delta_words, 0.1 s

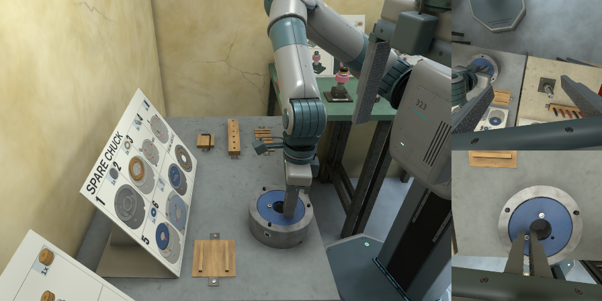R 151 569 526, 0 100 0, 10 0 100, 9. L 223 234 339, 0 100 0, 32 0 -95, 128. Base. Camera 648, 0 59 80, 100 0 0

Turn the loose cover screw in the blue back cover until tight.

R right 0 ccw 15 close 9 L left 1 away 1 B500500500
